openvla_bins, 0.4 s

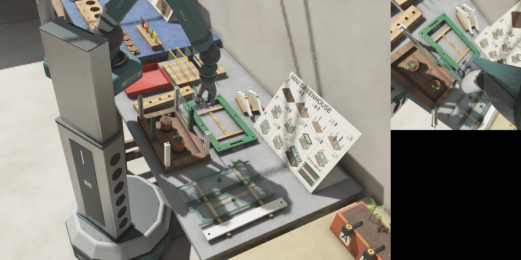R 1 -94 1570, -58 75 32, 67 21 71, 0, tips 21 62 113, 23 67 93, 5 69 98. Base. Camera 1233, 5 -73 -68

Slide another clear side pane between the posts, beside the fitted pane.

128 134 133 128 128 128 0 128 128 128 128 128 128 128 128 128 128 128 128
